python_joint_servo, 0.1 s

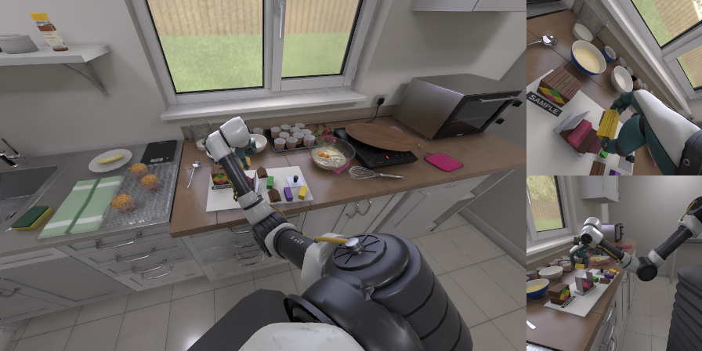R joints 37 9 95 -18 -102 18, 536 -367 1070, -9 -15 -98, 83 -56 0, 54, tips 14 12 124, 24 81 126, 7 81 125, -10 41 61, -21 40 55. Torso joints 419. Base. Head -40 43. Camera 58 -57 1527, 55 -47 -69, -64 -77 0
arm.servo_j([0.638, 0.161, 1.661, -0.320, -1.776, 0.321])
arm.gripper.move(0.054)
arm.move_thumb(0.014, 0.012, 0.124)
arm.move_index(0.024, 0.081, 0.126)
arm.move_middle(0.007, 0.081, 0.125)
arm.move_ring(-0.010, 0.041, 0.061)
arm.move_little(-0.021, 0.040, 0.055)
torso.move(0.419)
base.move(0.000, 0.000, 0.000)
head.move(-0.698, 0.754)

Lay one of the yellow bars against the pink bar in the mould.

arm.servo_j([0.638, 0.112, 1.645, -0.374, -1.790, 0.481])
arm.gripper.move(0.039)
arm.move_thumb(0.014, 0.016, 0.124)
arm.move_index(0.024, 0.080, 0.126)
arm.move_middle(0.007, 0.079, 0.125)
arm.move_little(-0.021, 0.040, 0.056)
